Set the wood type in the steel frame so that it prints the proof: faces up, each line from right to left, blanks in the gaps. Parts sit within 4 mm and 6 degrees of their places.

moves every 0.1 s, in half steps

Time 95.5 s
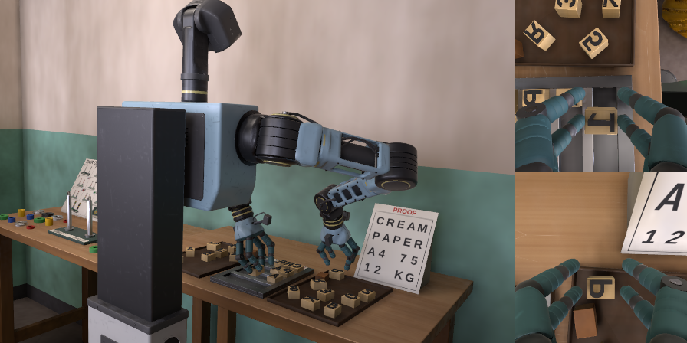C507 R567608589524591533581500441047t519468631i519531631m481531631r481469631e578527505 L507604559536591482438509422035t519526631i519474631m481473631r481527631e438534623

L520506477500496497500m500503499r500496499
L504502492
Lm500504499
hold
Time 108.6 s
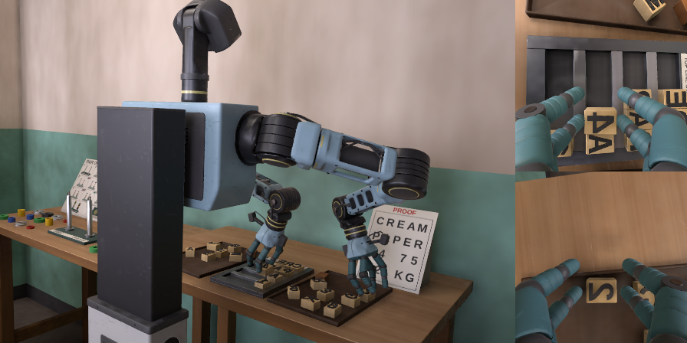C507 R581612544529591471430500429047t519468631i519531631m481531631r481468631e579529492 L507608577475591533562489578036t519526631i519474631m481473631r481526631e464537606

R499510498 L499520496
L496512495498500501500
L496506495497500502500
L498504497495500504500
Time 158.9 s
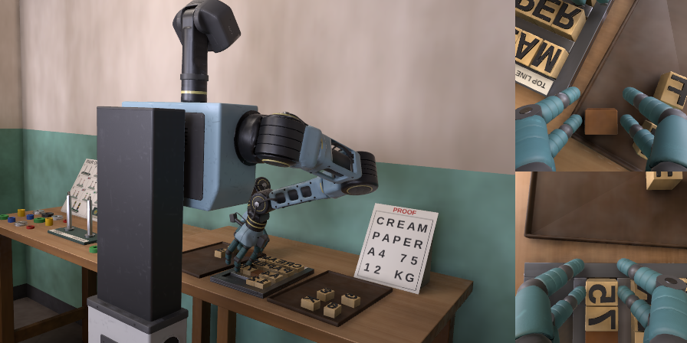C507 R490613589468591525559499580036t519474631i519526631m481527632r481474631e563534531 L498614631490589456403500522047t519531631i519469631m481469631r481532631e439545618

Rt500495500i500506500m500497499r500498500 Lt500495500i500505500m500504500r500495500
Rm500498499r500497500 L499500498
R498500497m500499499r500496500 Lt500495500m500504500r500495500
R496498495m500500499r500496500 Lt500496499i500505499m500505499r500494498
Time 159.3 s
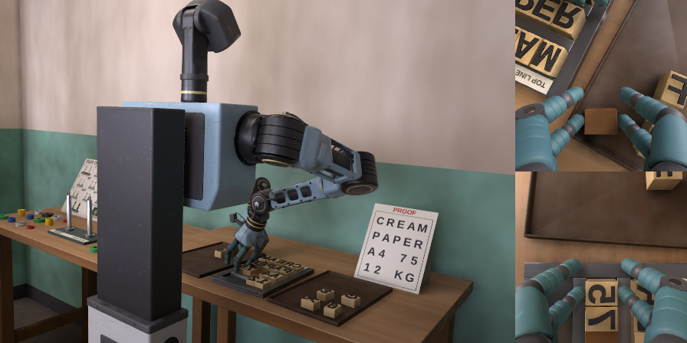C507 R490613589468591525559499580045t519469631i519531631m481527631r481472631e563534531 L498614631490589456403500522037t519527631i519473631m481472631r481527631e439545618

Rm500500499r500495500e500494503 Lt500490497i500516496m500516496r500484495
R499494496m500501499 L499496496t500499500i500501500m500502500r500499500
R499490496r500498500 L499490496t500502501m500501501
R500478497m500501499 L498478497i500493502
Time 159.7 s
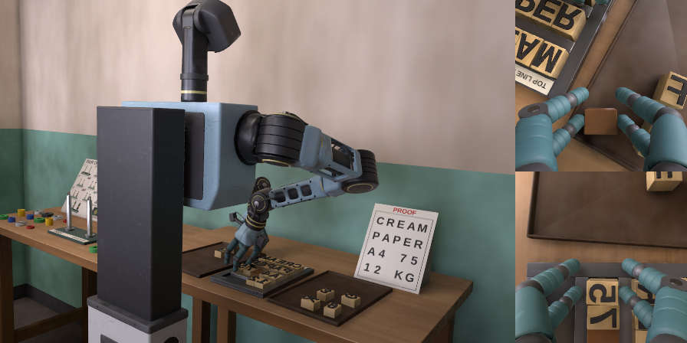C507 R490612589468591525559499580046t519469631i519531631m481529630r481469631e563533531 L498613631490589456403500522031t519524631i519477630m481473631r481527631e439545618

R500468497500504500500m500502500 L499464498
R508470494500520500500m500502501 L499456498m500502500
R515482484500544500500m500502501 L499454496
R531490469500578500500 L500466490500506500500m500503500r500498500
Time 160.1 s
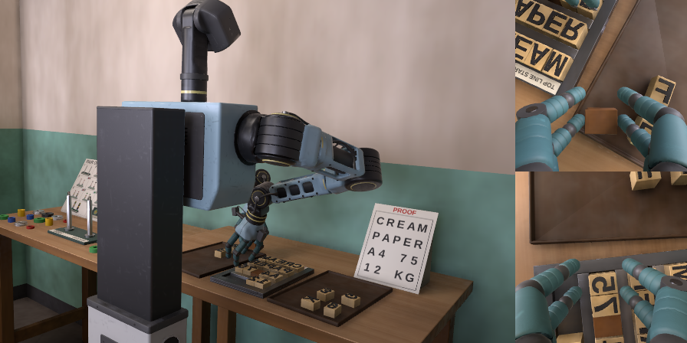C507 R492608588473591530572499569046t519469631i519531631m481531631r481469631e565532529 L498606631490589456403500523035t519526631i519475631m481473632r481527631e437543620

R543492457500606500500 L498480481500514500500
R551492451502624499500 L496490468501526502500
R553492450502630499500 L495492456501534502500m500502499r500497499
R553494447503632500500 L494492449501540502500
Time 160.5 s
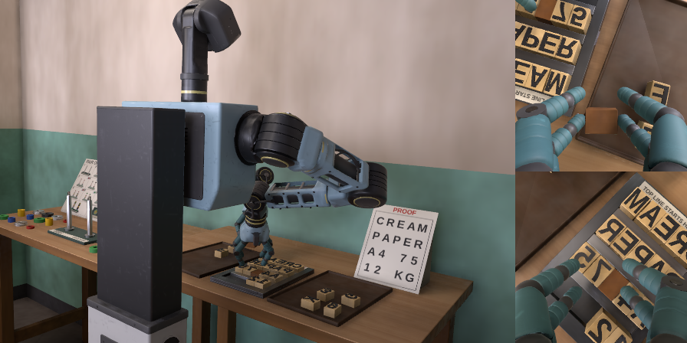C507 R502606579500591540600499501046t519469631i519531631m481531631r481469631e567540521 L498604625482590459408499538035t519526631i519475631m481473632r481527631e436542621

R553496445502632499500 L493492450500542503500m500502499
R551498439500632500500e478542494 L493494450500544503500m500503499r500497499
R550498437499630498500e483512518 L494494449500544503500
R550500434499630498500e492478536 L495496451501544502500r500497499
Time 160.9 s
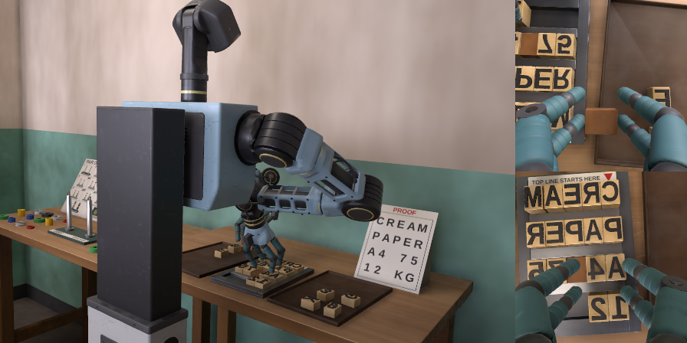C507 R512606568529592528569500428046t519469631i519531631m481531631r481469631e564548519 L496603616471589466422498562035t519526631i519475631m481473631r481527631e438542620

R549500435500630497500e499460541 L495496451501542502500
R548500434499632498500e505450536 L494498452501542502500r500496499e517488500
R544498432499632498500e512444526 L494498449501542502500e520484500
R541498431497632500500e518446511 L495498451501542502500e523482500
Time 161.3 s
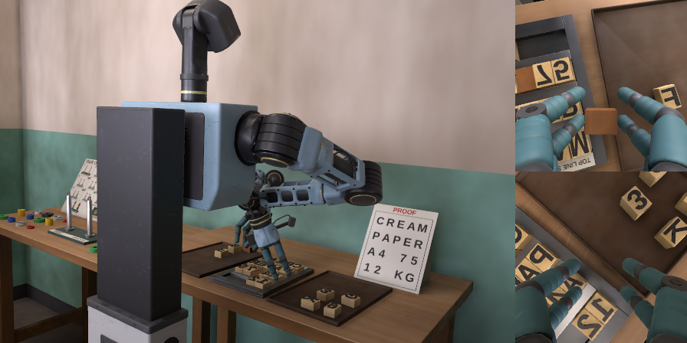C507 R521606556540592499495501400046t519469631i519531631m481532631r481469631e565540525 L495603608462589476441496581035t519526631i519475631m481473631r481527631e440541620

R539498433497632500500e526456488 L495498451501542502500m500504499r500496500e524482499
R536500432497632500500e533480457 L495498451501542502500e525484496
R535502433497632500500e538500431 L495498451501542502500e526482495
R533502435498630501500e538508411 L495498451501542502500e529480495
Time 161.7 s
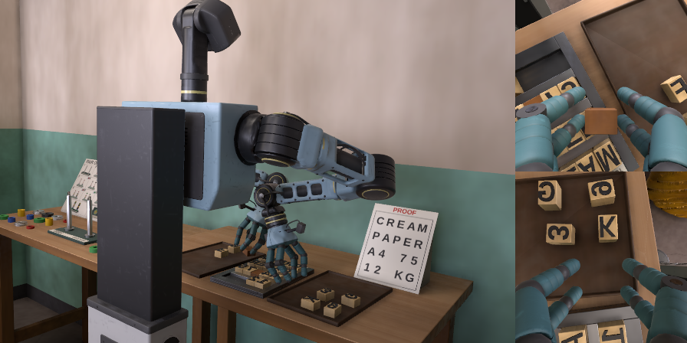C507 R527606544526592469423500436046t519469631i519531631m481531631r481469631e571535519 L494603600456589488464495593035t519526631i519475631m481474631r481527631e444538619

R530504437498630501500e537506397 L495500451503542500500e530484493
R530504440500630500500e533498387 L495498451503542500500e531482491
R528506444500630500500e525494378 L495500451503544500500e533478490
R527508447500626500500e516490372 L495500454501542502500r500495499e533482487
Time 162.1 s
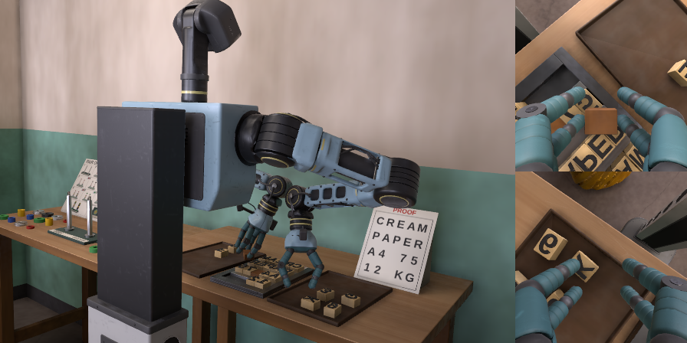C507 R532607533495592460401500513046t519469631i519531631m481531631r481469631e577535498 L494603591455589503491493599035t519526631i519475631m481474631r481527631e450534618

R527508452498620501500 L495500454501542502500
R524508462497598500500 L495500454500542500500
R515506474499570498500 L494502452502542499500
R508504487500538500500 L495504454502542499500
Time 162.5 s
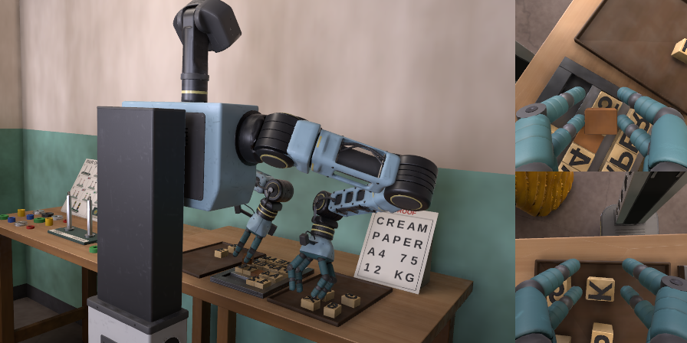C507 R535609527474591469424500565046t519469631i519531631m481531631r481469631e578532479 L493603583457589515518492598035t519526631i519475631m481473631r481526631e455533615

L495504454502542499500m500505500e536488478
R499498498500504500500 L495504454502544499500e540478477
R497498500 L495504454502542499500e539480475
L495506454502542499500m500505499
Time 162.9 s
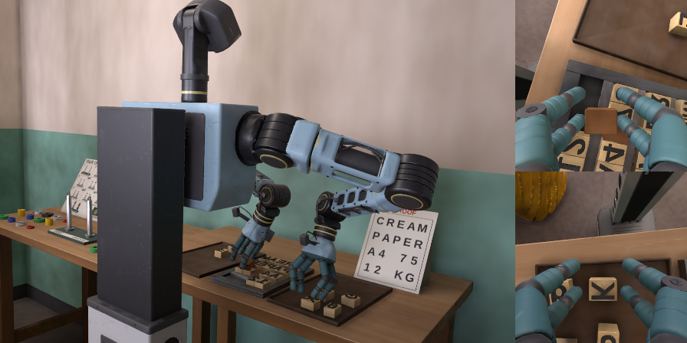C507 R536609526472591470426500568046t519469631i519531631m481531631r481469631e577531476 L493604575463589528543490590035t519526631i519475631m481474632r481526631e462531611

L496506455502538499500
L498506464502532499500
L496506475502522499500r500495499
L498504487500512500500
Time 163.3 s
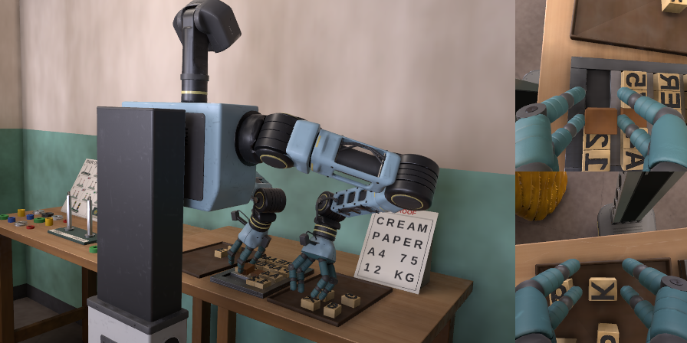C507 R536609526472591470426500567046t519469631i519531631m481531631r481469631e577531477 L493606569469588535559489580035t519526631i519475631m481474631r481526631e466531607

hold
Lm500505498r500494498
L497498500
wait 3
L496500501
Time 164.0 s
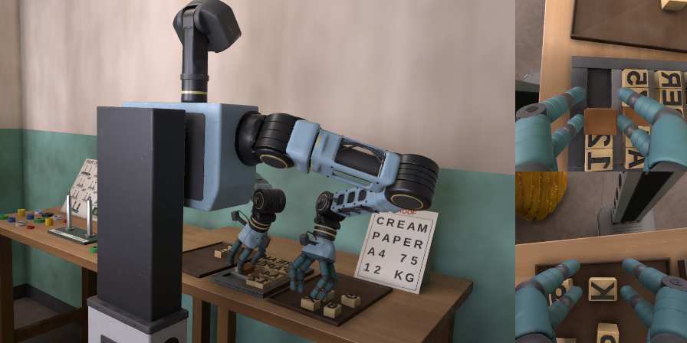C507 R536609526472591470426500567046t519469631i519531631m481531631r481469631e577531477 L493606569469588535560489579035t519526631i519475631m481473631r481526631e467531606

R496498501 Lr500495499
L496500501
Lm500506499
R497500500
hold
Lr500495500
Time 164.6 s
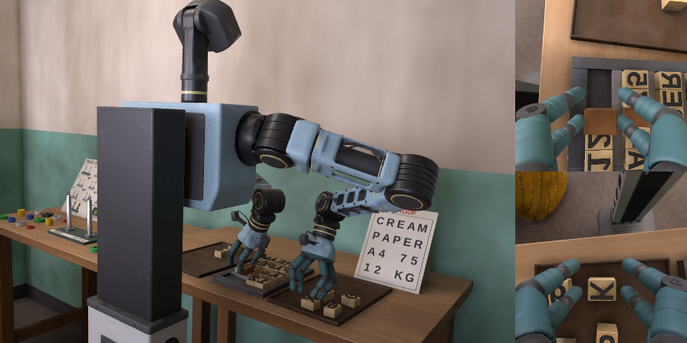C507 R535609527473591470426500567046t519469631i519531631m481531631r481469631e577531477 L493606569469588535560489579035t519526631i519475631m481473631r481526631e467531607

R497502500 L496508501499502498500
R497510500 L495522504498502497500
R497518502500502500500 L495530504496502495500
R497520502 L497528502
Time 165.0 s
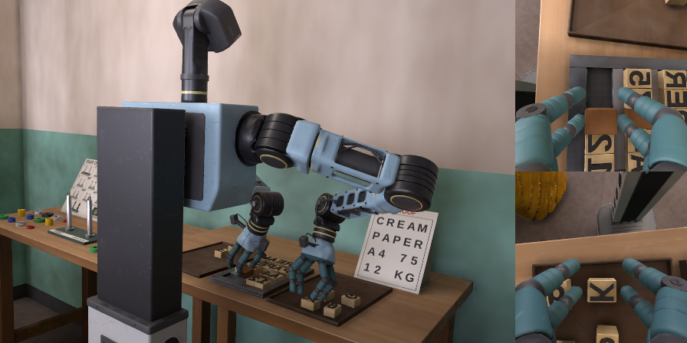C507 R535610527472591470426500568046t519469631i519531631m481531631r481469631e577532477 L493609569471589534561490579035t519526631i519475631m481474631r481526632e466532607

R498518501 L497520500m500506500
R497514500 L496512495
R497510500 L495506494498500501500
L498506497495500504500m500506499r500494498
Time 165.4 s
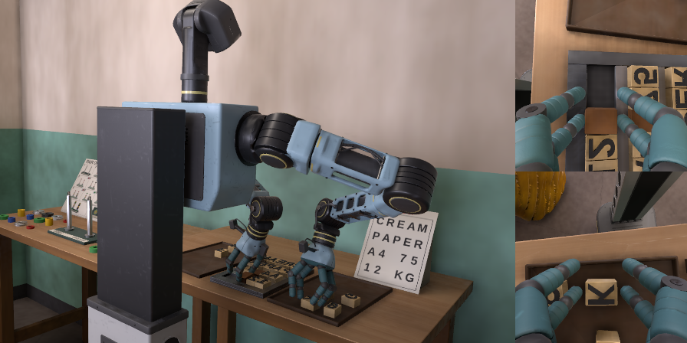C507 R535613527472591470427500568046t519469631i519531631m481531631r481469631e577533478 L493612569471590534561490579035t519526631i519474631m481474632r481527632e466533606

L500506500492500506500
L502504503489500508500r500493498
L502504503489500506500
Lr500492498
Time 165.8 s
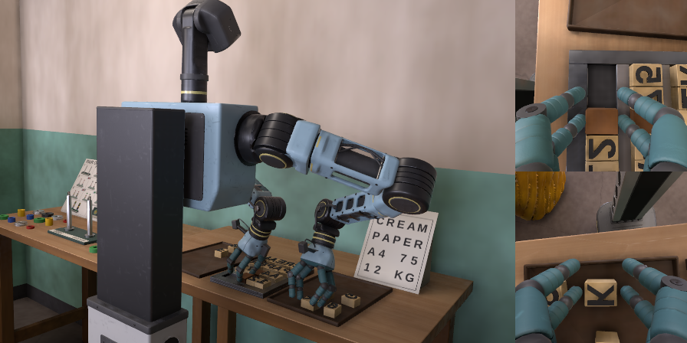C507 R535614527472591470427500568046t519469631i519531631m481531631r481469631e577534478 L493613569467590528561497579035t519526631i519475631m481475631r481527631e465534607

hold
L500500500500500500500m500504499
hold
hold
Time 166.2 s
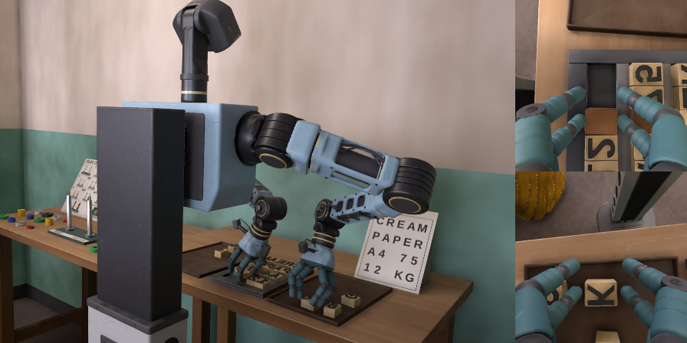C507 R535614527472591470427500568046t519469631i519531631m481531631r481469631e577534478 L493613569467590527561499579035t519526631i519475631m481474631r481527631e465534607

Lr500492499
Rt500505500i500495500m500495500r500505500 L497500500t500506500i500494500m500499499r500498499
R497500500 Lm500498499r500500499
Ri500495500m500495500 L496498498m500497499r500501499
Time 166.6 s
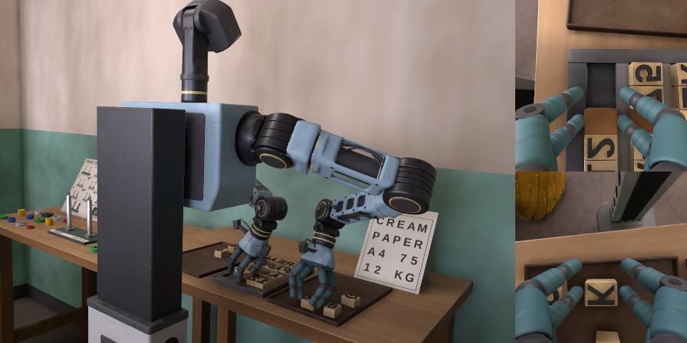C507 R535614527472591470427500568041t519472631i519529631m481529631r481471631e577534478 L493613569467590527561499579042t519530631i519471631m481473631r481527631e465534607

Rt500508498i500488497m500488497r500512497 Lm500497500r500501500
Rt500501500i500499500m500499500r500501500 L496496498m500497500r500502500
R497496500m500499500r500501500 L496494498r500503501
R497486500 L497484500r500503501
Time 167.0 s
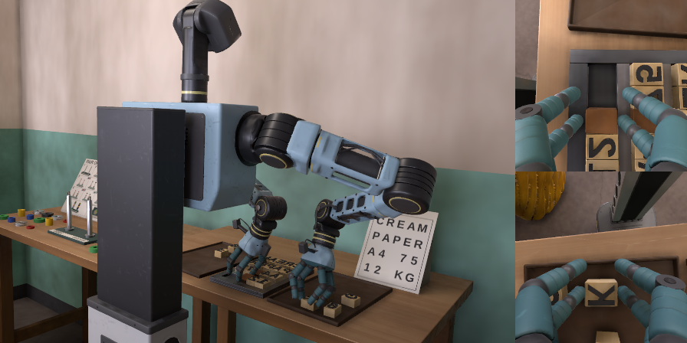C507 R535614527472591470427500568032t519476631i519524630m481527631r481473631e577534478 L493612569467590527561498579046t519531631i519469631m481470631r481529630e465534607

R497472500 L497472500
R497460500i500501500r500502500 L493464510r500502500
R499454498m500498500 L483462528m500499501
R494460502500490500500 L470460560
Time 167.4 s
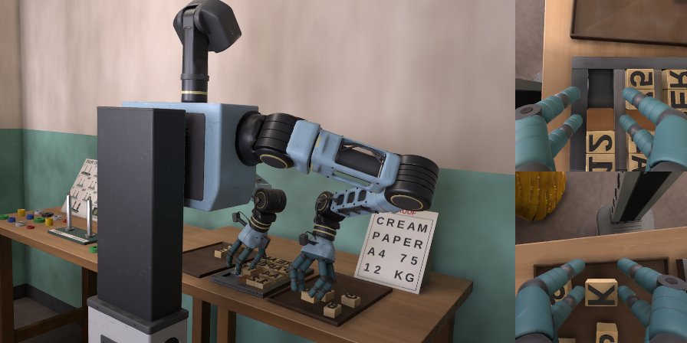C507 R535608527472591471427500568035t519474631i519526631m481527631r481473631e577531476 L492607571467590527561498579046t519531631i519469631m481469631r481531631e463531610

R489474508500470500500r500502500 L456454591499500498500
R480486517500440500500m500497500 L446448614498500497500
R472490526500406500500r500503500e503520593 L440448623496500498500
R467492533500384500500 L439452624497500500500
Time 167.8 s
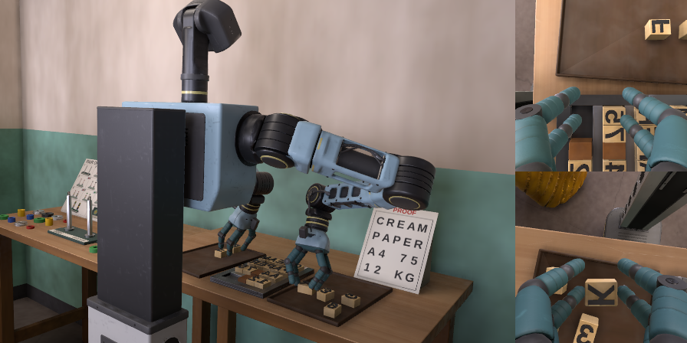C507 R533604529483591464409499541036t519474631i519526631m481527631r481473631e578533485 L484598589469591526561499579046t519531631i519469631m481468631r481532631e447522623

R465492537498372501500 L439456622497500500500
R463494538500370503500 L441460620499500498500
R463494541500370503500m500497499 L442464619499500498500
R463494543500372503500r500503499e468482617 L449472604
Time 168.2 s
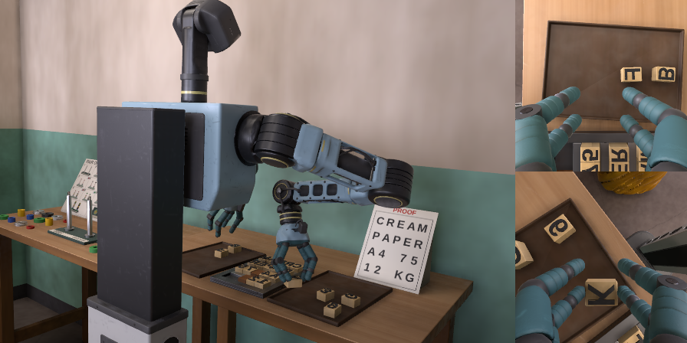C507 R528603536513591462408497462036t519474631i519526631m481527632r481473632e575537506 L474591611470593523561500579046t519531631i519469631m481468631r481532631e425514629

R462496546498372501500r500504499e464468615 L459482579500500500500
R461498547497372500500m500497499e461466605 L473490551
R461500547497370500500
R456498548497370502500m500496499
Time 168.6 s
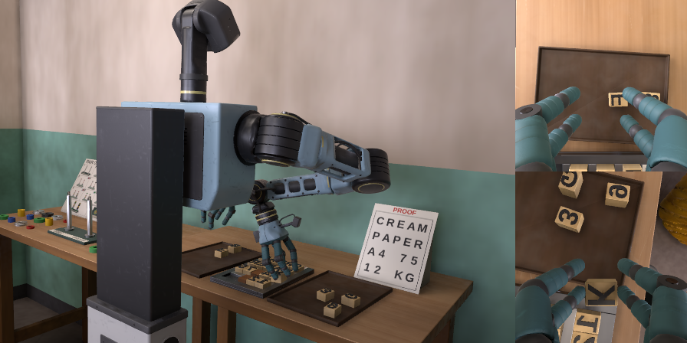C507 R521603546537591482464496407036t519474631i519526631m481527631r481474631e568532526 L468588622471593523561500579046t519531631i519469631m481468631r481532631e415512629

R453500548497370502500
R451500547497372500500 L500498497
R451500547499372498500
R448500547499370498500r500504499e480460530
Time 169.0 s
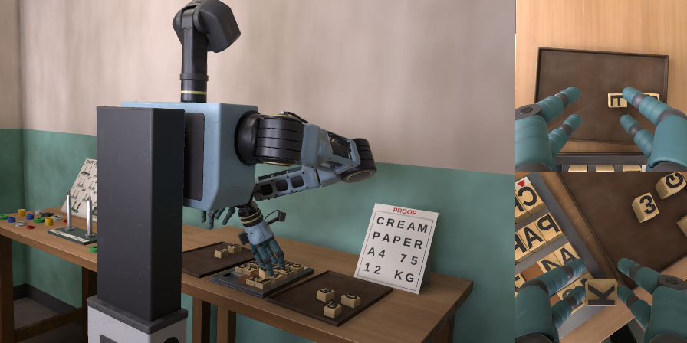C507 R513603556540591513543494410036t519474631i519526631m481527631r481474631e561526536 L468588622470593523561500579046t519531631i519469631m481468631r481532631e415512629

R445500544497370500500
R443500541497370500500m500496499
R442502539499370498500
R441502538499370498500
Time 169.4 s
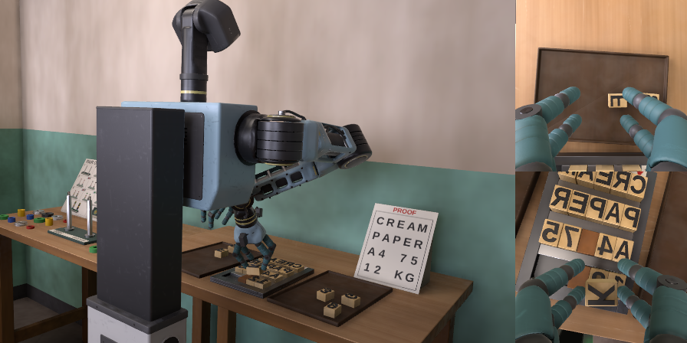C507 R502603564520591536595491470036t519474631i519526631m481527631r481474631e558517540 L468588623470593523561500579046t519531631i519469631m481468631r481532631e415512629

R441504535499370498500m500495499e490434507
R443506534500372500500e488432507
R445506529500374500500e485438506
R454506525500390500500r500505499e491466502
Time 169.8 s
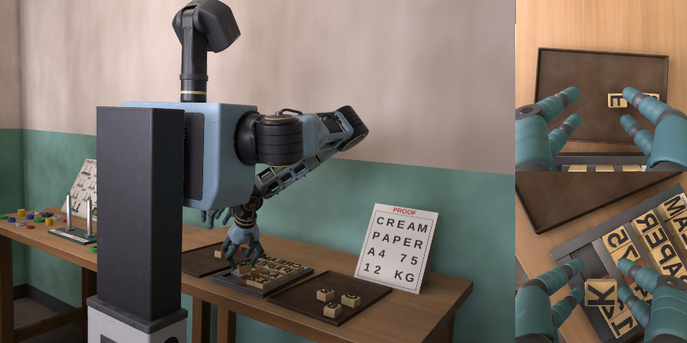C507 R491605571489591539587489548036t519474631i519526631m481526631r481473631e555506542 L468588623470593523561500579046t519531631i519469631m481468631r481532631e415512629

R466504518501416502500e497478500
R478502511502446503500e499494498
Re503496498
hold
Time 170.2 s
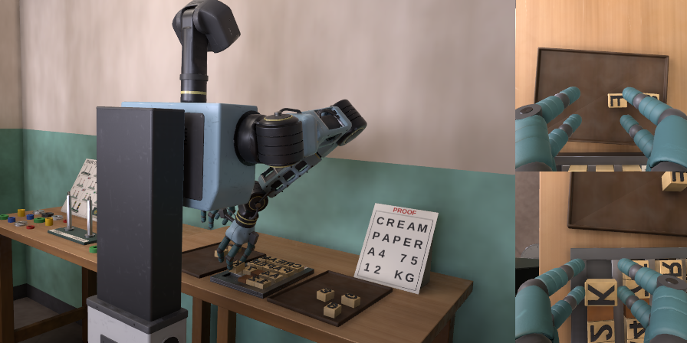C507 R486606574474591533560489579036t519474631i519526631m481526631r481474631e555504543 L468588623470593523561500579046t519531631i519469631m481468631r481532631e415512629

R499498498500498500500
Rm500495500
hold
R500500497
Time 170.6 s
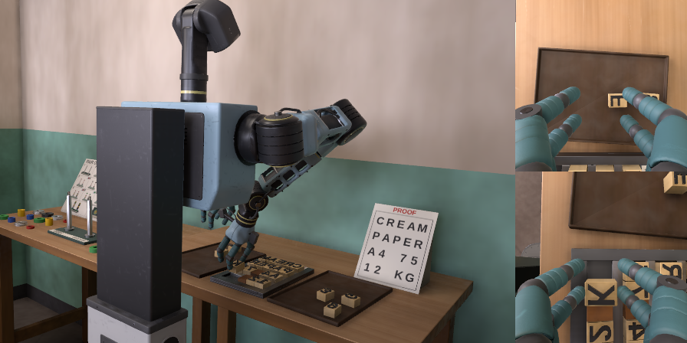C507 R486605574474591532560489580036t519474631i519526631m481526631r481474631e554503543 L468588623470593523561500579046t519531631i519469631m481468631r481532631e415512629

hold
Rm500495499
L502498496
Rr500506498 L504498495
hold
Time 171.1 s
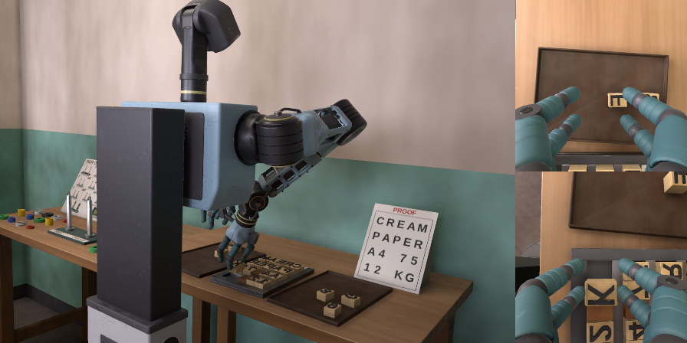C507 R486606574474591532560489579036t519474631i519526631m481526632r481474631e554503543 L468588622470593523561500579046t519531631i519469631m481468631r481532631e415512629

Rm500495498
hold
Rm500494498
Rr500505499
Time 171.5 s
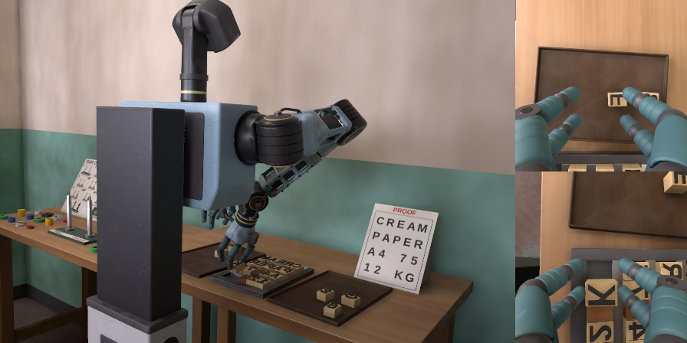C507 R486606574474591532560489579036t519474631i519526631m481527631r481474631e554503543 L468588622470593523561500579046t519531631i519469631m481468631r481532631e416512629

R502510496e511522494
R505524496501502502500e523544487
R506530495e526552485
R506528495r500505500e522546486
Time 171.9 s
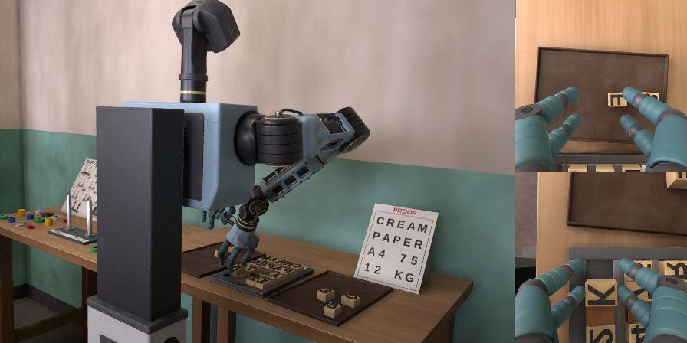C507 R486609573473591533560489579036t519474631i519526631m481526631r481474631e557510541 L468588622470593523561500579046t519531631i519469631m481468631r481532631e416512629

R502518493e516534488
R498512491498500501500m500494499e510528490
R498504494497500502500r500506499e512518489
R500504497494500505500e510512490
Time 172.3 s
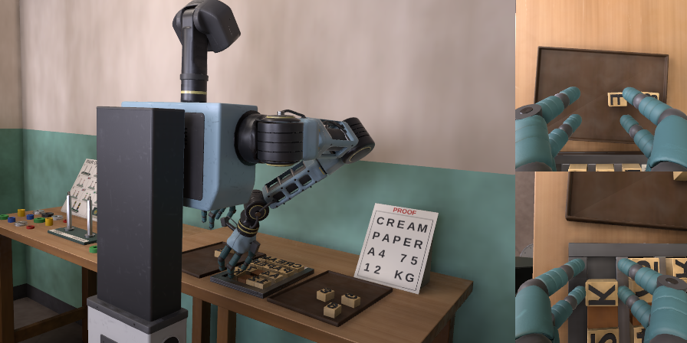C507 R486612573473591532560490579036t519474631i519526631m481527631r481475631e560515539 L468588622470593523561500579046t519531631i519469631m481468631r481532631e416512629

R503508498492500506500m500493499e508508491
R504508499489500508500e504504495
R504506499
R502504499496500505500m500492498r500504499
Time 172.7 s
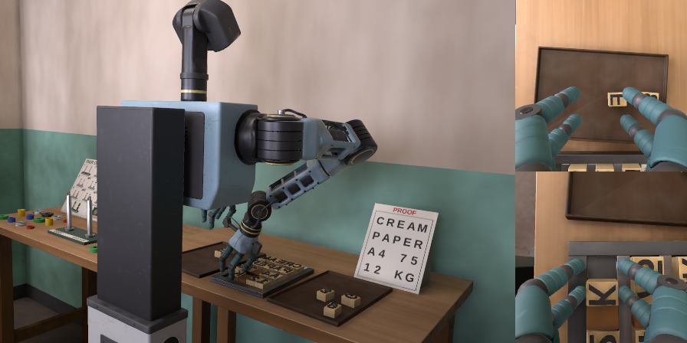C507 R487613573469591527561497579036t519474631i519526631m481527631r481475631e561516538 L468588622470593523561500579046t519531631i519469631m481468631r481532631e416512629

hold
R500500497500500500500m500491498
hold
Rr500503499
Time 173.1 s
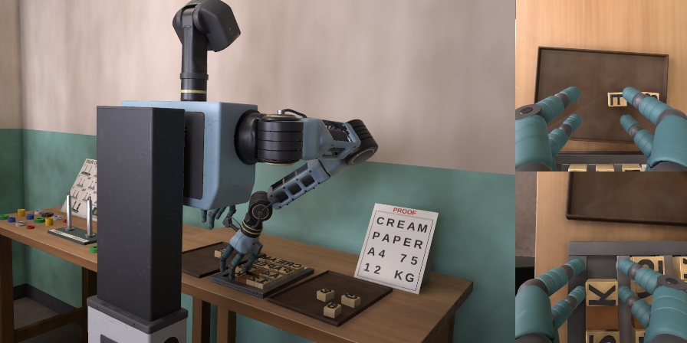C507 R487613573468591526561498580036t519474631i519526631m481527631r481475631e561516538 L468588622470593523561500579046t519531631i519469631m481468631r481532631e416512629

Rt500497500i500502501m500493499r500501500
Rt500494500i500505500m500497499r500497500
Rm500498499r500496500
R499498496m500499499r500495500
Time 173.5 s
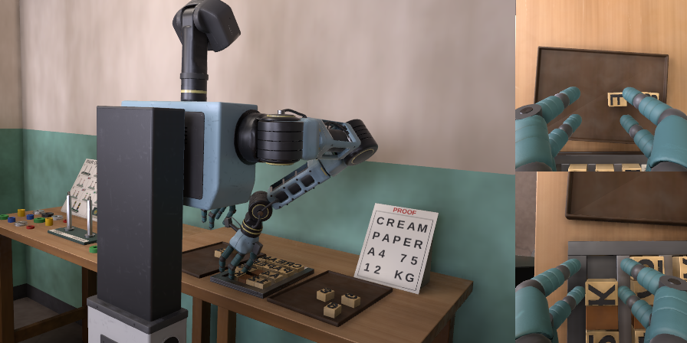C507 R487613573468591526561498580045t519469631i519530631m481527631r481472631e561516538 L468588622470593523561500579046t519531631i519469631m481468631r481532631e416512629

R498498494m500500499r500495500
R498496494m500500499
R498492497m500501500r500498500
R499482498
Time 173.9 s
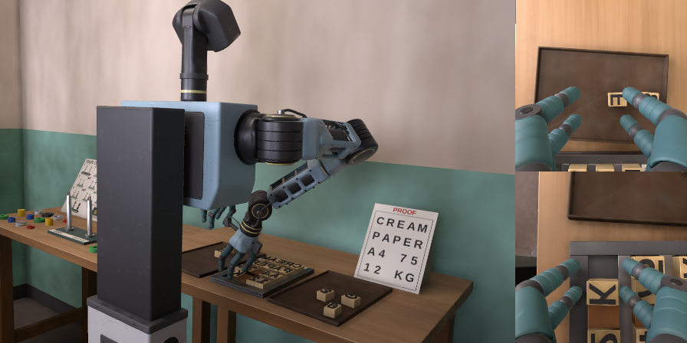C507 R487612573468591526561498580046t519468631i519531631m481529630r481468631e561515538 L468588622470593523561500579046t519531631i519469631m481468631r481532631e416512629

R502470499
R517468492500510500500m500502500
R541476484500526500500
R577484466501548502500
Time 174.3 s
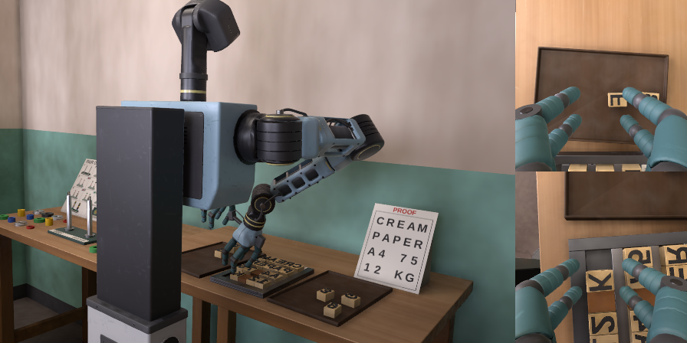C507 R491607571471591529568498573046t519468631i519531631m481530631r481468631e564513534 L468588622470593523561500579046t519531631i519469631m481468631r481532631e416512629

R614488451501570502500e588552355
R638490440498586501500m500501501e587566314
R652496435498592501500e562560297
R655500433499594498500
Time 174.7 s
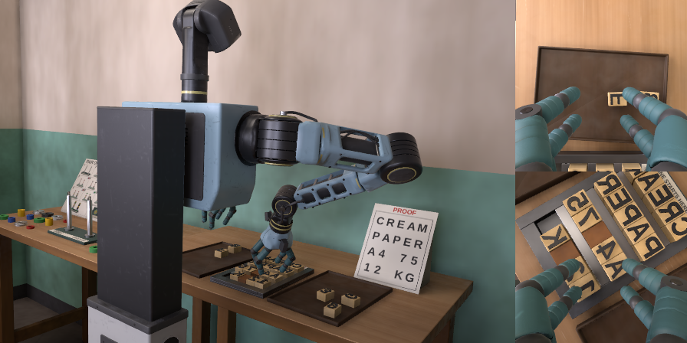C507 R516606561487591540595500530046t519468631i519531631m481532631r481468631e579522505 L469588622470593523561500579046t519531631i519469631m481468631r481532631e415512629

R653502434499594498500
R652502435499594498500e493502342
R653504434499594498500
R651508431499592498500
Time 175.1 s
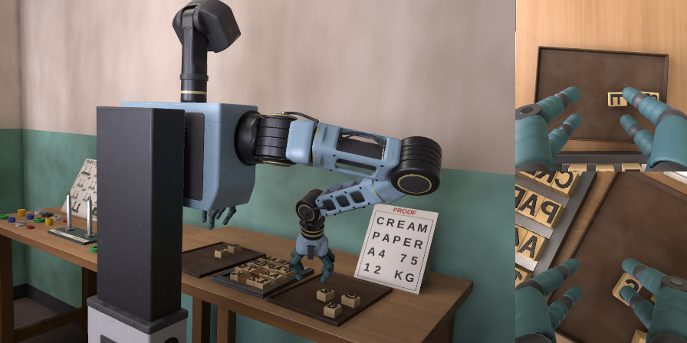C507 R544606550511591539596500473046t519468631i519531631m481532631r481468631e579523475 L468588622470593523561500579046t519531631i519469631m481468631r481532631e416512629

R648512430499590498500
R624512441500576500500
R593512454500558500500
R555508473499536498500
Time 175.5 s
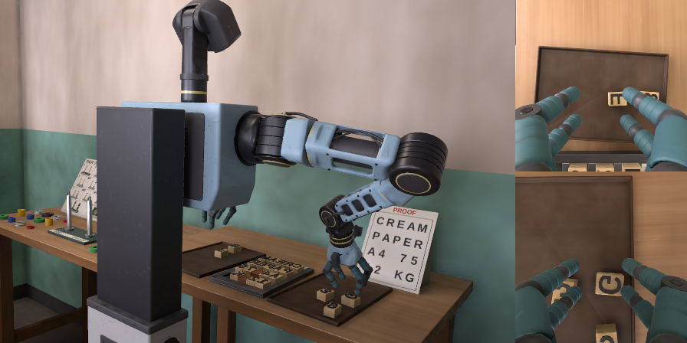C507 R566608540526591531575501434046t519468631i519531631m481532631r481468631e574521460 L469588622470593523561500579046t519531631i519469631m481468631r481532631e416512629

R525504486
R506500495
L497500500
hold
hold
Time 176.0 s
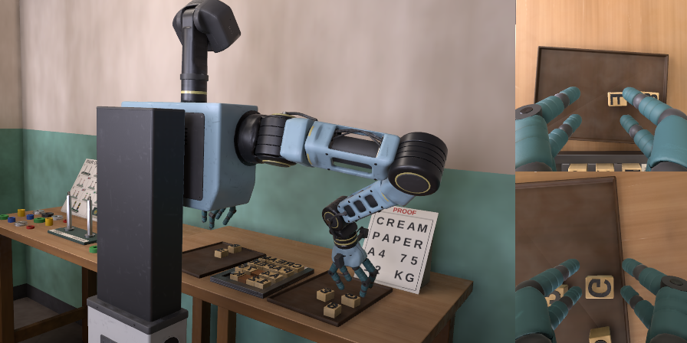C507 R568609539528591529572500431046t519468631i519531631m481532631r481468631e574521460 L469588622470593523561500579046t519531631i519469631m481468631r481532631e416512629

R498504501
R498512504
R498518504502502499500
R497520502
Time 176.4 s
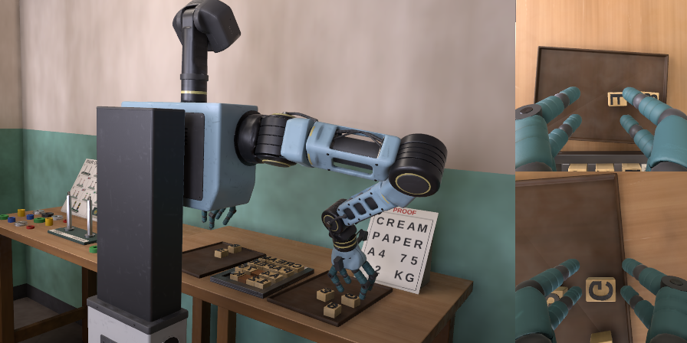C507 R568611540529591529572500430046t519468631i519531631m481532631r481468631e575521461 L469588622470593523561500579046t519531631i519469631m481468631r481532631e416512629

R498516501
R497514500500500500500
hold
hold
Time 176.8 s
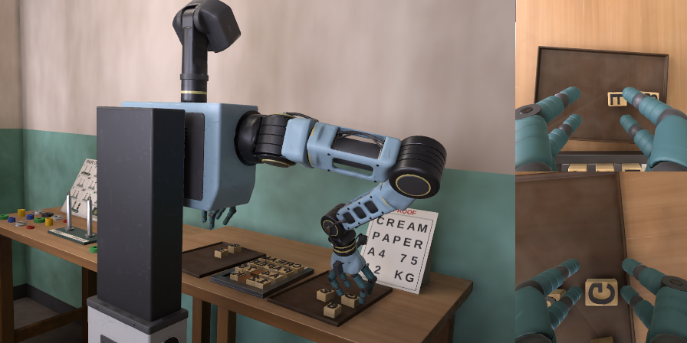C507 R568613540529591529572500430046t519468631i519531631m481532631r481468631e575522463 L469588622470593523561500579046t519531631i519469631m481468631r481532631e416512629

hold
Rt500503500i500498500m500497500r500502500
R499500498t500505500i500495500m500494500r500505500
Rt500505500
Rt500501500i500498500m500498499r500501500
R497500500t500509498i500486497m500486496r500513497
